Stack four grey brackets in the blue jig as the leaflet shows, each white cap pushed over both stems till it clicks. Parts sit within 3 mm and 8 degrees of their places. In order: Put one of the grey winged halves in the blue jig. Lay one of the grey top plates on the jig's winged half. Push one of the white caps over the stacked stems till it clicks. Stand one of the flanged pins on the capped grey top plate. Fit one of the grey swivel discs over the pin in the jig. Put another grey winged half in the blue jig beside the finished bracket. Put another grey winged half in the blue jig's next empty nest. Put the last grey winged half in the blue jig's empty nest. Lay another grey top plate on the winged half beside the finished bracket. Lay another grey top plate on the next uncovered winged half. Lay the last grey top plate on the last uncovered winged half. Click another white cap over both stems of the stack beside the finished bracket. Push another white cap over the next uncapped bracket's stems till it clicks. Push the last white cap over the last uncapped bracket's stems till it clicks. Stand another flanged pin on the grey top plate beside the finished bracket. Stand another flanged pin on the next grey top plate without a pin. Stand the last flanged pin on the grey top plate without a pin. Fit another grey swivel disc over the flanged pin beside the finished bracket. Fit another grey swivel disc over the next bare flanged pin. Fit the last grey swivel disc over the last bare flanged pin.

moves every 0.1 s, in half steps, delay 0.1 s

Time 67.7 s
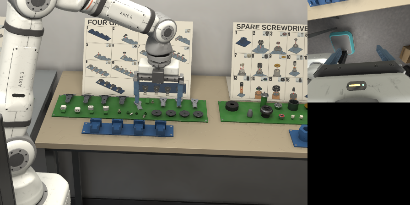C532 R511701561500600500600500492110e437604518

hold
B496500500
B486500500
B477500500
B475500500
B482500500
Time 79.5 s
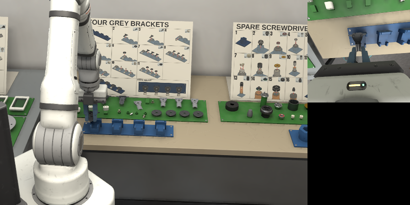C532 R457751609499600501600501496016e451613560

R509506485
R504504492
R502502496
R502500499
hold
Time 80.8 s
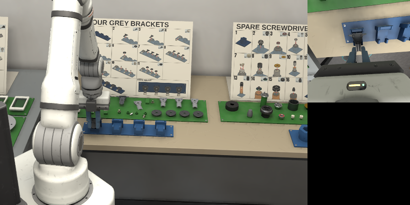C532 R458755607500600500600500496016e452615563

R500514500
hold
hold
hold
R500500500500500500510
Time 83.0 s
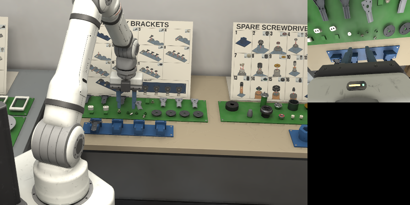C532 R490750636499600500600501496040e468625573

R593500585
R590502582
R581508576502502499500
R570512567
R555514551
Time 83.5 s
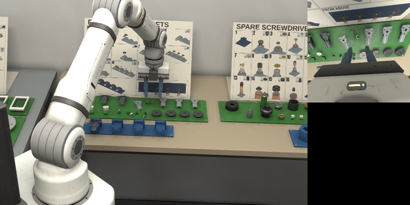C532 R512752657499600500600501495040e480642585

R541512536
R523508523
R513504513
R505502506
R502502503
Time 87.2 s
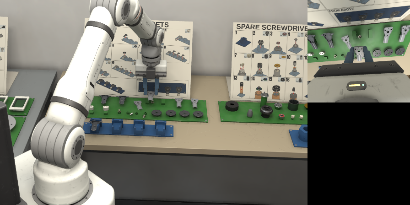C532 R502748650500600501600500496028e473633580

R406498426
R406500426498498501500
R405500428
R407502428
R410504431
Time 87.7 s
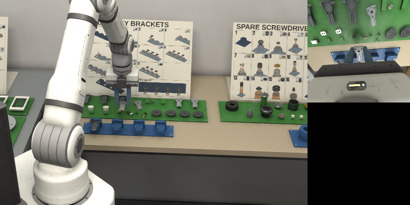C532 R474748629500600501600500497028e461620569

R419508436
R432512446
R449512461
R463510473
R476506483
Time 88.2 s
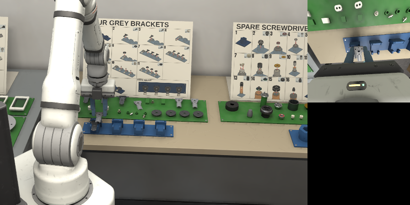C532 R460751618500600501600500497028e453616564

R488504491
R495502497
R498502497
R499500498
hold
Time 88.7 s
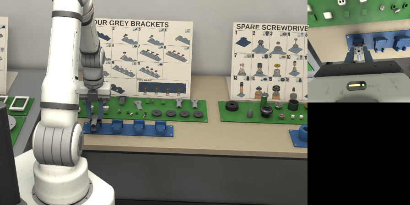C532 R458752617500600501600500497028e452616564

hold
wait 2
R500506500
R500514500
R500518500
R500516500502500499500
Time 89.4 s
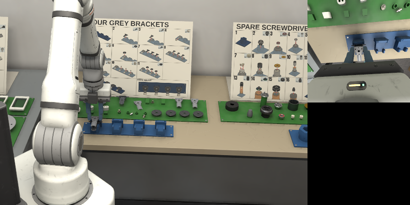C532 R458754617500600500600500497028e452617566

R500514500
R500512500
hold
R500502500
hold
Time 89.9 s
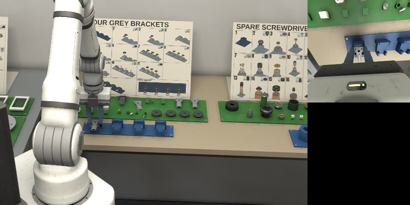C532 R458756617500600501600500497028e452618568

hold
R500500500500500500510
R500500500500500500509
hold
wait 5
R500488500
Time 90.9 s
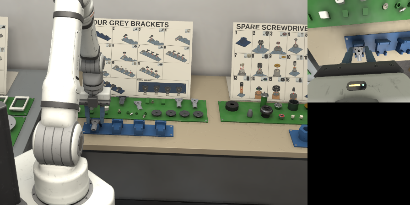C532 R458757617500600501600500497037e452618568

R498476501500500500493
R491468507
R479470519
R461480538
R444492555
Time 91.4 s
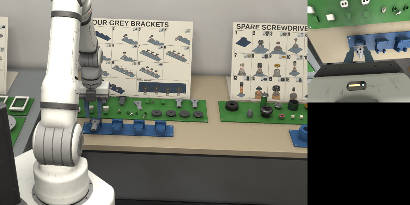C532 R455750620500600501600500497030e450616565

R434500565
R434500565500502500500
R447500549
R462500535
R474500525
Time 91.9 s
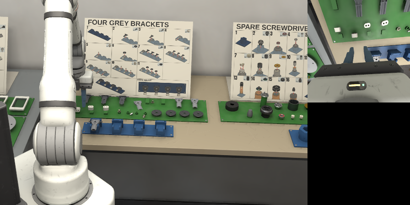C532 R439750636501600501600499496030e442622573

R475502523
R465506533501502502500
R455512543
R455516543
R464514536
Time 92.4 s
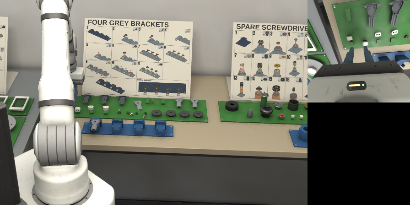C532 R431752644500600501600500495030e437627579

R476510524
R486506514
R492502506
hold
R500500500
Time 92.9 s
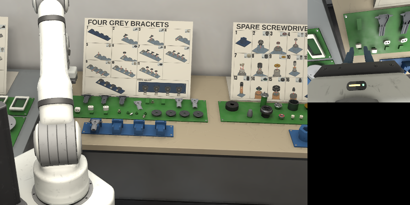C532 R426754648500600501600500495030e435630582

hold
R500500500
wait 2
R500510500
R500522500
R500532500
R500536500
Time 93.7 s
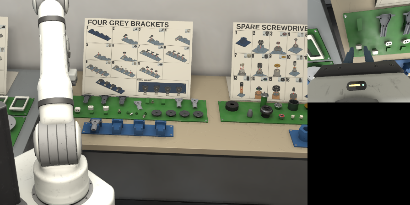C532 R426758649500600501600500495030e435632584

R502530499
R500518500
R500508500
hold
hold
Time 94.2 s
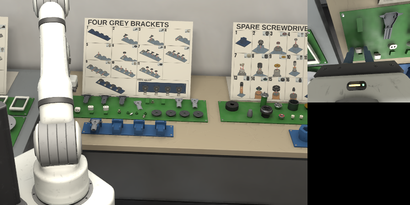C532 R426763649500600501600500495030e435634586

R500498500498502501482
hold
R500500500500500500500
hold
hold
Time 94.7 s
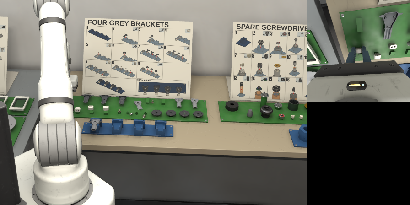C532 R426763649500600501600500494020e435634586

hold
hold
R500500500500500500490
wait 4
R500490500
R500478497
R507462489
R516452475
R533450451
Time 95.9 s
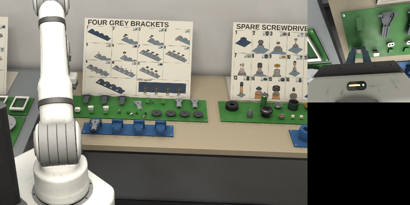C532 R427756646500600501600500494020e436629581

R547454430
R559470413
R566486402499498498500
R569496397
R569500397
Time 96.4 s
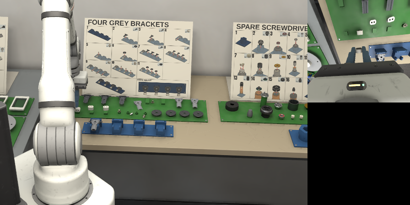C532 R441749626500600501600500495020e444616565

R566508402
R559516410
R548522429
R536526449
R520530477
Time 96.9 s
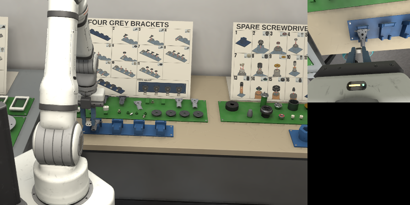C532 R456752603500600501600500495020e451612557

R507532499
R500522510
R499508511
R501500507
hold
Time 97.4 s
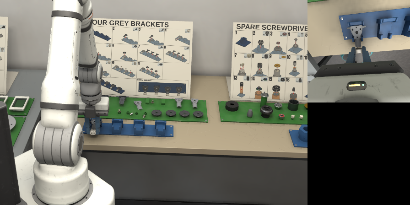C532 R458758603500600501600500495020e452615562

hold
R500500500
hold
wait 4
R499500506
R499500508
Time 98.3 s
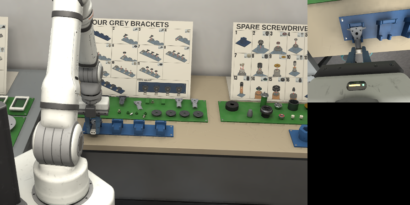C532 R458758604500600501600500495020e452615563

R499500511
R501498512
hold
hold
hold
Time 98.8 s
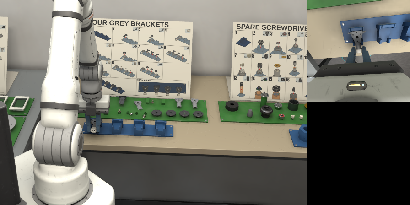C532 R458758606500600501600500495020e452615563

R499500506
R500500510
R500500513
R500500510
R499500508
hold
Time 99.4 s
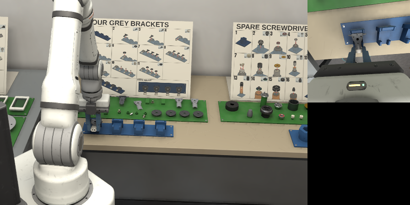C532 R458758607500600500600500495020e452616564

R499500506
R500500503
R500500497
R499500496
R499500496
hold
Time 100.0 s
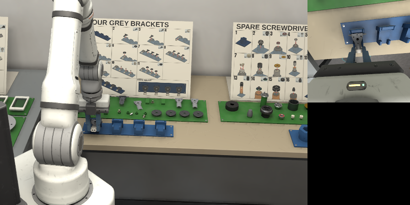C532 R458758607500600501600500495020e452616564

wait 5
R500500500
R500500503500498500510
R500500503500498500509
R500500500500500500500
R500500500
hold
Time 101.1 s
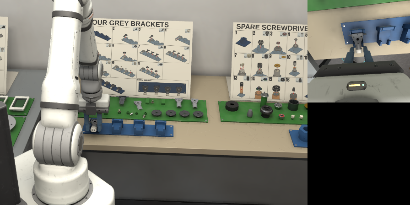C532 R458758607500600501600500496029e452616564

hold
hold
R500490500
R501478502500500500489
R505468509
R512464521
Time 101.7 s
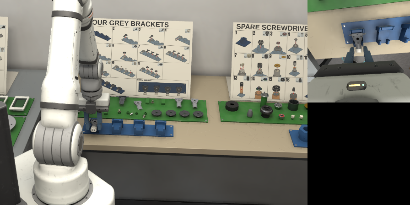C532 R458754608500600501600500496019e452614561

R525474544
R535486564
R541496575
R539498571
R532498556
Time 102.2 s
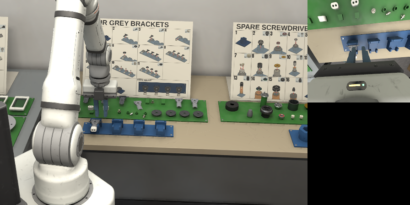C532 R466750622500600500600500496018e456618566

R522498541
R516500530
R515502529
R521506539
R528510552
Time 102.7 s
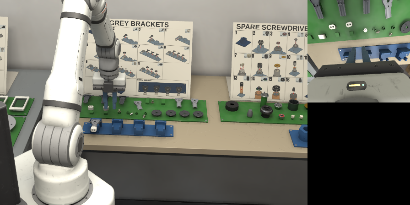C532 R472750634500600501600500496018e459622572

R530510550
R522510541
R513506526
R508504517
hold
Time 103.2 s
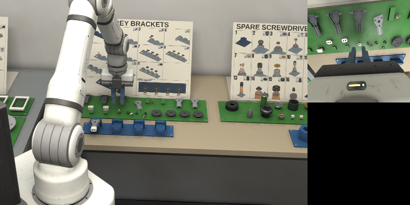C532 R477753643500600501600500496018e462628578

R502500503
hold
hold
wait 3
R500508500
R500518500
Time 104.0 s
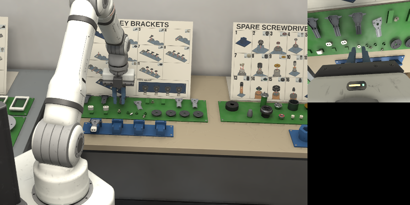C532 R478753644500600501600500496018e462628579

R500528500
R500532500
R500526500
R500516500
hold
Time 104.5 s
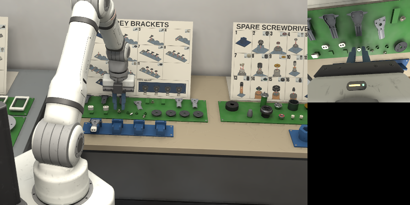C532 R478760644500600501600500496018e463632582

hold
R500500500500500500482
hold
hold
hold
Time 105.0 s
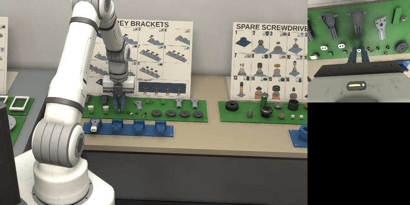C532 R478760644500600501600500496006e463632582

hold
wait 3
R500490500
R499478498
R494462489
R485454478
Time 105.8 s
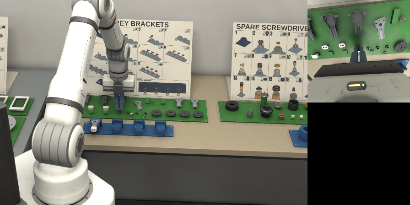C532 R478757643500600501600500496005e462629580

R471454464
R463464453
R469478458
R478490469
R480498475
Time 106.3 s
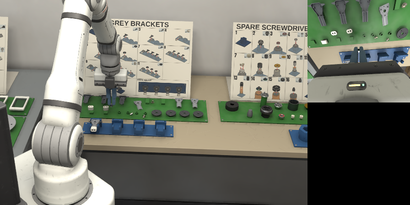C532 R471748634501600501600500496005e457621570

R476500470
R467500455
R459502445
R462504449
R469506458
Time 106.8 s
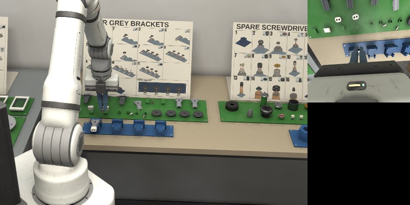C532 R462748623501600501600500496005e453616564

R481504472
R488502484
hold
R498500497
hold
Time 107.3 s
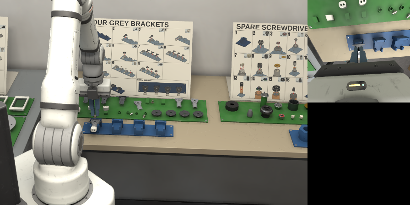C532 R458749618500600501600500496005e452615562

hold
hold
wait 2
R500508500
R499516498
R499518498
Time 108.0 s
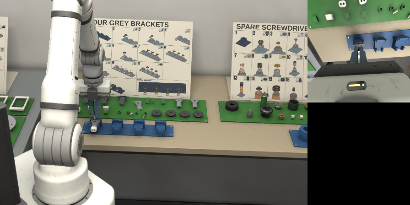C532 R458751617500600501600500496005e452616564

R500516500
R500514500
R500512500
hold
hold
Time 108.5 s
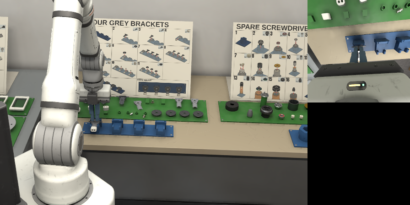C532 R458754617500600501600500496005e452617566

hold
R500500500500500500510
R500500500500500500509
hold
hold
hold
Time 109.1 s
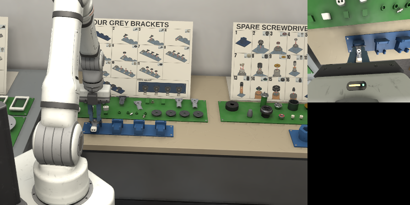C532 R458754617500600501600500496014e452617566

hold
R500490500
R502478499500500500536
R507470502500496500500
R515472506500492500500
R531486514500482500500
R543500519500470500500
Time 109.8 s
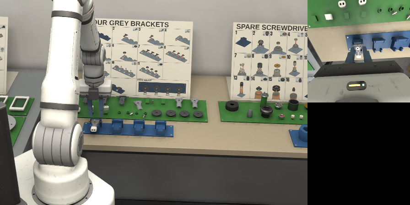C532 R462749619500600501600500503038e453615563

R551506523500464500500
R555506525500460500500
R561504526500450500500
R566502529499438498500
R574502533500428497500
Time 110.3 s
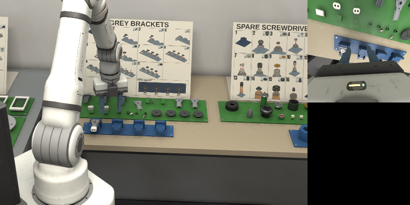C532 R477750626500600500590500544050e461619568

R578500535502424499500
R568500528502436499500
R550500522499452498500
R532498515500466497500
R526500510502474499500
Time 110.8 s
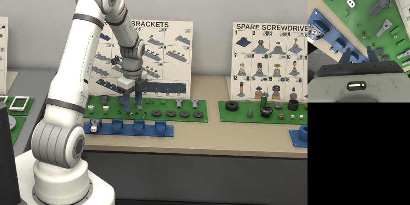C532 R493750632500600501555499583050e469624571

R533500512500468500500
R543502519500458500500
R551508523500456500500
R554512523500462500500
R551512523500466500500
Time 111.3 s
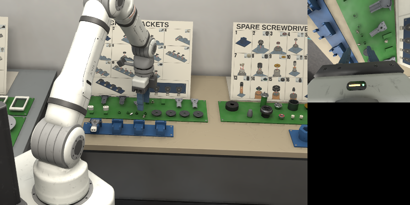C532 R505751637500600501524499597050e475629575

R545512518502470499500
R533510512502480499500
R518506506500488500500
R508502504
hold
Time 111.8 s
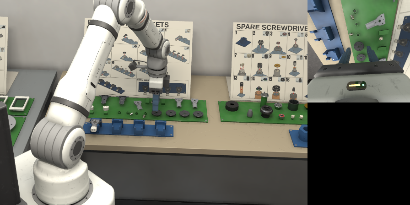C532 R512754640500600501507499600050e480633577

hold
R500500500
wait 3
R500508500
R499518498
R499528498
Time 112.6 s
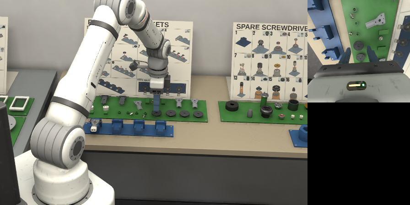C532 R512756640500600501507499600050e480634578

R499532498
R500526500
R500516500502500499500
hold
hold
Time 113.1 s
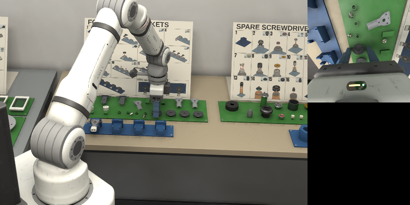C532 R512761640500600501507499600050e481637580

hold
R500500500500500500483
hold
hold
hold
hold
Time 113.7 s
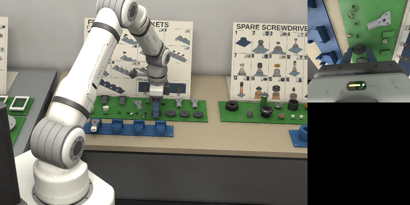C532 R512761640500600501507499600038e481637580

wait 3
R500490500
R499478498
R495466497500502500500
R485462494500508500500
R469462489500520500500
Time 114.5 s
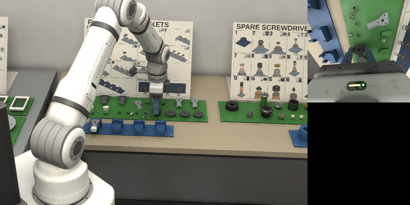C532 R511756640500600502509498600037e479633577

R454466483500530500500
R448472480500532500500
R450480481500534503500
R450488481500542503500
R445492479500552500500
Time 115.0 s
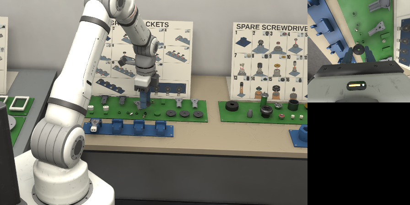C532 R499749635500600502536498593037e471625572

R428494473500566500500
R414498469501580502500
R412500465501584502500
R418500468501580502500
R433500474501566502500
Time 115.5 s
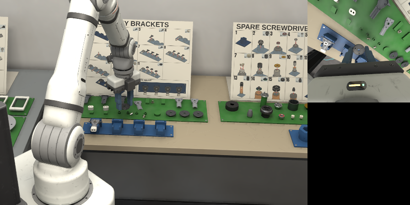C532 R477748627501600503589498545037e460618567

R445502479500552503500
R450504481500542503500
R448504480501536502500
R452502482501532502500
R459502484501526502500
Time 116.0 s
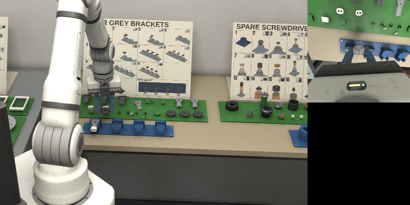C532 R464749622501600503600498510037e454616564

R471504490500518503500
R482502494498510501500
R493500498500506500500
R497500500
hold
